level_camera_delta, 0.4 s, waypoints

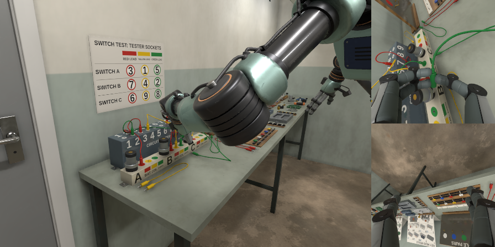R 639 196 998, -3 89 45, -87 19 -45, 126, tips 0 -75 146, 12 74 147, -12 74 147. L 2 280 808, 15 67 73, 43 61 -66, 4, tips 0 11 129, 12 -10 130, -12 -10 130. Base. Camera 420, 0 28 96, 100 -1 0

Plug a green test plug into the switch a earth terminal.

R500500500500500500500 L479489475524452473496t500487492i500513492m500512493 B500500500
